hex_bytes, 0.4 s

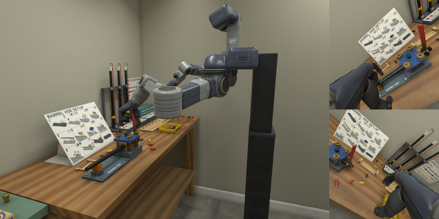R 16 225 1397, 0 100 1, -93 0 37, 69, tips 15 5 125, 24 89 126, 6 89 126, -10 40 66, -21 39 59. L -175 283 1016, 0 100 0, 93 0 -37, 42, tips 15 -8 117, 15 -85 118, 7 -43 75, -10 -40 66, -22 -39 60. Base. Camera 501, 0 20 98, 100 2 0

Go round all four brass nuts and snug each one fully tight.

done
